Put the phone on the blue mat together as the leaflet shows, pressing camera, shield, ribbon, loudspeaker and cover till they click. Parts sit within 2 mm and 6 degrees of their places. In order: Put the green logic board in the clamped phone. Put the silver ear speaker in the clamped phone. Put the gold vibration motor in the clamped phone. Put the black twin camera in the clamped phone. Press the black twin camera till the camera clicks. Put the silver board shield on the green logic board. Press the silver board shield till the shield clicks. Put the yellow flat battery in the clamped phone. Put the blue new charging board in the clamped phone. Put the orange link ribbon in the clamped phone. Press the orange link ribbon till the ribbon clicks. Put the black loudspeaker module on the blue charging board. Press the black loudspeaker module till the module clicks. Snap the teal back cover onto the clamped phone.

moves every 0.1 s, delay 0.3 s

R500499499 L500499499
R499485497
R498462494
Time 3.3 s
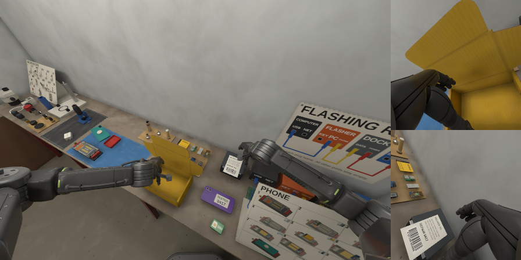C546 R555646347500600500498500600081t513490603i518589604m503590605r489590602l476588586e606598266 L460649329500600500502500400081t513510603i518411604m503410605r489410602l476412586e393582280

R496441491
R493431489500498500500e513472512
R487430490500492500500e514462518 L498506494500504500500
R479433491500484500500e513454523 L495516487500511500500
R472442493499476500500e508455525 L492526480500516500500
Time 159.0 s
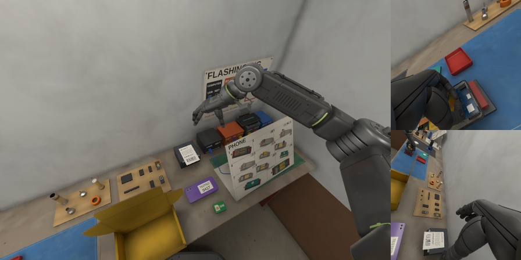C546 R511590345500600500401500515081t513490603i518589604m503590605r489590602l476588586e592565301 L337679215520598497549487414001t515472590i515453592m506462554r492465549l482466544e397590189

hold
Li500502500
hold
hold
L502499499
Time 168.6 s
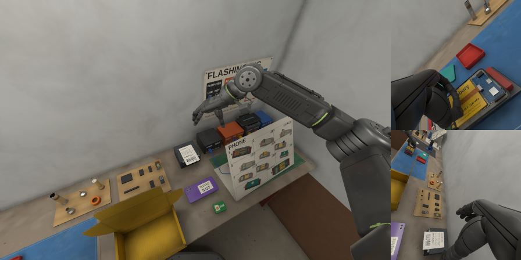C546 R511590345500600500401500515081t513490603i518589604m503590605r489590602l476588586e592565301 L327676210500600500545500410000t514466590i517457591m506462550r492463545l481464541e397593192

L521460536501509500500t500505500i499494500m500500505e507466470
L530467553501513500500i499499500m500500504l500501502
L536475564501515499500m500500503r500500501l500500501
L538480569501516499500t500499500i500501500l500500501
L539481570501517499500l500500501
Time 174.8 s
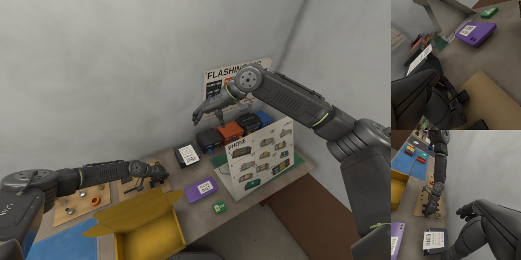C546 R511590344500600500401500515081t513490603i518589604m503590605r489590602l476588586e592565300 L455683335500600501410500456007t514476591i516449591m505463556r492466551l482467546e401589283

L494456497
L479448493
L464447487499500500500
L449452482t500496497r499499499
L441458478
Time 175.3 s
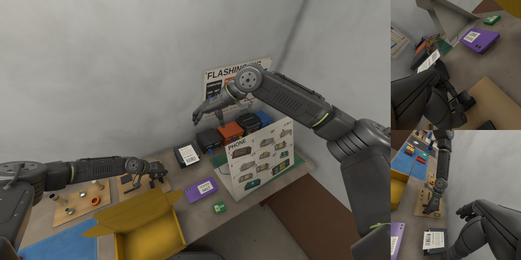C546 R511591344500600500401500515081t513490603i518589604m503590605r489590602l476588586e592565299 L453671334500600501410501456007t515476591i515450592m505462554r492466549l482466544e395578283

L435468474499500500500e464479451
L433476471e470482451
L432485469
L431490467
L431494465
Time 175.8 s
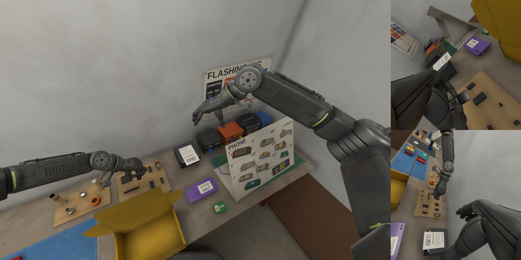C546 R511590344500600500401500515081t513490603i518589604m503590605r489590602l476588586e593565300 L430654326500600501410500456007t515475590i515449592m505462554r491465548l482466544e379567265

L430495465
L431495465
L435495467
L454496476
hold
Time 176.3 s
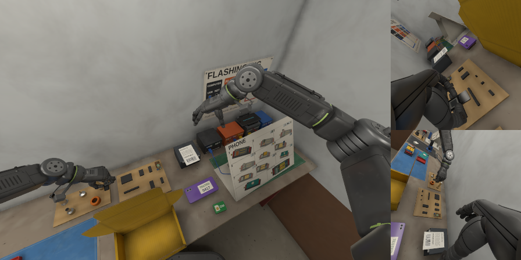C546 R511590344500600500401500515081t513490603i518589604m503590605r489590602l476588586e593565300 L400651312500600500410500456007t515475590i515449592m505462554r491465548l482466544e372562246

L493499496
hold
hold
hold
B496500502
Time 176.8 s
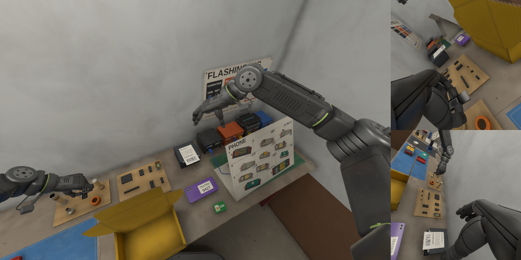C546 R511590344500600500401500515081t513490603i518589604m503590605r489590602l476588586e593565300 L389651306500600500410500456007t515475590i515449592m505462554r491465548l482466544e371560242

B484498509
B468496518
B454493526
B447493530
B448493529
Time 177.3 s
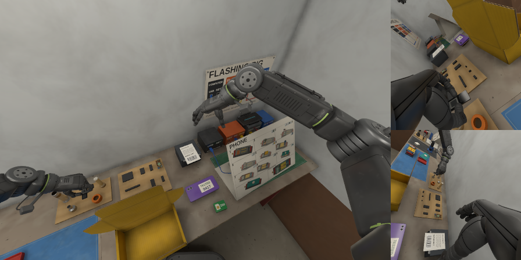C546 R512591343500600499401500515081t513490603i518589604m503590605r489590602l476588586e593564298 L389651305500600499410500456007t515475590i515449592m505462554r491465548l482466544e371560241

B457494524
B472496516
B489500507
B498506502
B498514501
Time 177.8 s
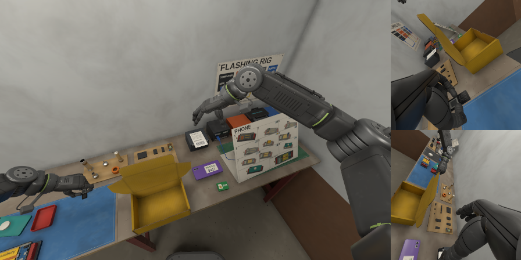C545 R512590345500600501401500515081t513490603i518589604m503590605r489590602l476588586e593565304 L389650308500600501410500456007t515475590i515449592m505462554r491465548l482466544e371560247

B495523503
B492532504
B490540505
B488547506
B487552507
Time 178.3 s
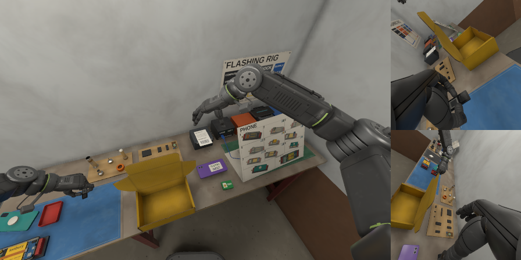C546 R511591343500600500401500515081t513490603i518589604m503590605r489590602l476588586e593564299 L388650305499600499410499456007t515475590i515449592m505462554r491465548l482466544e371560241

B486557508
B485561508
B484564508
B484565509
B484564509
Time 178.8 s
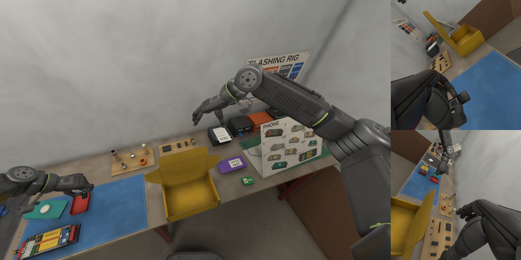C546 R511591344500600500401500515081t513490603i518589604m503590605r489590602l476588586e595565300 L388651306500600500410500456007t515475590i515449592m505462554r491465548l482466544e374560243

B484563508
B485560508
B486556507
B487550507
B489543506
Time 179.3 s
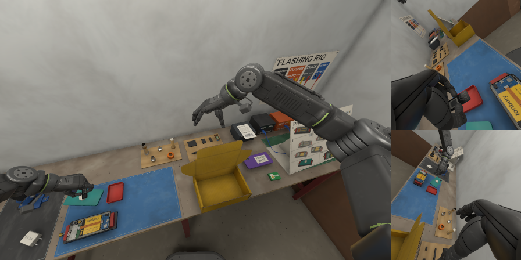C546 R512590344500600500401500515081t513490603i518589604m503590605r489590602l476588586e596565301 L389651306500600500410500456007t515475590i515449592m505462554r491465548l482466544e375560243

B491536505
B493528503
B495519502
B498510502
hold
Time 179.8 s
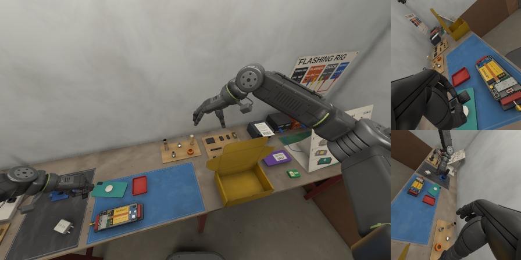C546 R512590344500600500401500515081t513490603i518589604m503590605r489590602l476588586e594565300 L389651307500600500410500456007t515475590i515449592m505462554r491465548l482466544e372560242

hold
hold
hold
hold
L524507494498502500500
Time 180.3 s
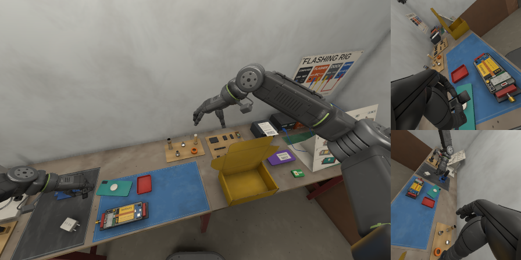C546 R512591344500600500401500515081t513490603i518589604m503590605r489590602l476588586e593565300 L389651306500600500410500456007t515475590i515449592m505462554r491465548l482466544e371560242

L550514489495505500500
L571519485493507501500
L576520484492507501500
L576520484492507500500
L575522484493507500500
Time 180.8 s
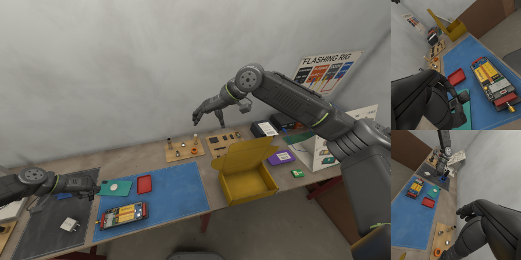C546 R512590344500600500401500515081t513490603i518589604m503590605r489590602l476588586e593565300 L401655304499600495408498460007t515475590i515449592m505462554r491465548l482466544e372562244

L572527485493507500500e515523539
L565533486494507500500
L546538490495505500500
L525539493
L510529496
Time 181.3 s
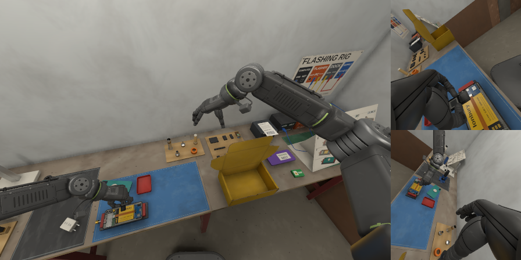C546 R511590344500600500401500515081t513490603i518589604m503590605r489590602l476588586e593564300 L429664298498599485405493469007t515475590i515448592m505462554r491465548l482466544e374568253

hold
hold
L500500499
hold
hold
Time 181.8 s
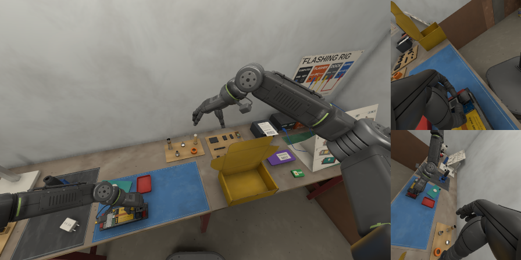C546 R511590344500600500401500515081t513490603i518589604m503590605r489590602l476588586e593564300 L438676296497598482404492472007t515475590i515448592m505462554r491465548l482466544e381578263

L500500500
L500501500
L501503500499500500500
L501503500498500499500
L501503500
hold
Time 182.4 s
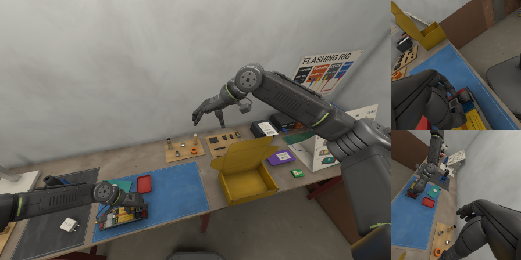C546 R511590344500600500401500515081t513490603i518589604m503590605r489590602l476588586e592564300 L437677296497598482404492472007t515475590i515448592m505462554r491465548l482466544e381578263

hold
L501501499
L501502499
L501502499
L500502499
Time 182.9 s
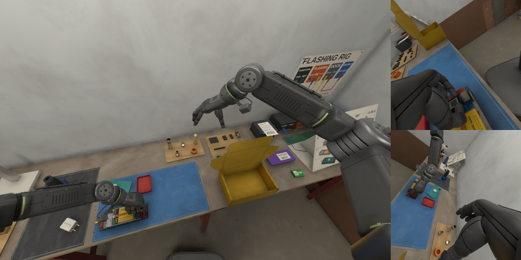C546 R511590344500600500401500515081t513490603i518589604m503590605r489590602l476588586e592564300 L437678296498598480404493472007t515475590i515448592m505462554r491465548l482466544e381579263

L500502499
L501502499
L501499499
Lt501497499
hold
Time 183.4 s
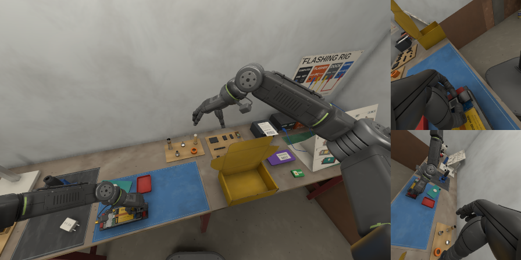C546 R511590344500600500401500515081t513490603i518589604m503590605r489590602l476588586e592565300 L437679296498598480404493472007t515475590i515448592m505462554r491465548l482466544e382580264

hold
hold
hold
Lt501498499
Lt500499499i500501499
Lt500501500i500499500
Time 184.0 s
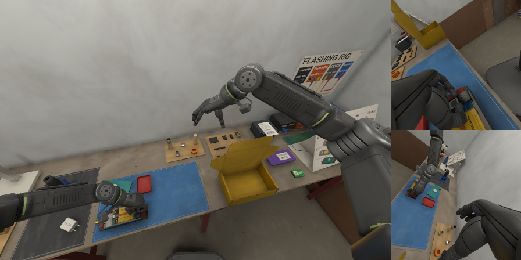C546 R511590344500600500401500515081t513490603i518589604m503590605r489590602l476588586e592565300 L438679296498598480404493472007t515475590i515449592m505462554r491465548l482466544e382580264

Li500498500
Lt500502500i500498500
Lt500503500i500497500
Lt499501500i499496500m500501504r500501502l500501502
Lm500500505r501502503l501502503
